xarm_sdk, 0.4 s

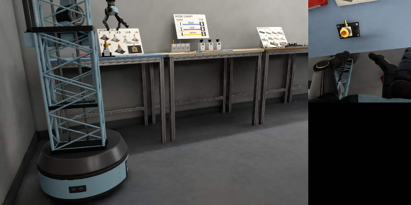R 519 -242 1102, 0 0 -100, 6 -100 0, 55, tips 0 -41 176, 30 124 157, 0 37 178, -30 124 157. Base. Camera -1528 -344 922, 97 -11 -24, -12 -99 -4
arm.set_servo_cartesian([518.6, -241.9, 1102.1, -179.9, -0.1, 3.2])
arm.set_gripper_position(305)
arm.move_thumb(0.0, -40.7, 175.7)
arm.move_index(30.3, 124.4, 157.3)
arm.move_middle(0.0, 37.2, 178.2)
arm.move_ring(-30.3, 124.4, 157.3)
base.move(0.0, 0.0, 0.0)

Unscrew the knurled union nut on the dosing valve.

arm.set_servo_cartesian([544.9, -190.8, 1098.2, -179.5, 0.0, -29.0])
arm.set_gripper_position(301)
arm.move_thumb(0.0, -40.5, 176.0)
arm.move_index(30.3, 125.2, 156.9)
arm.move_middle(0.0, 37.8, 178.8)
arm.move_ring(-30.3, 125.2, 156.9)
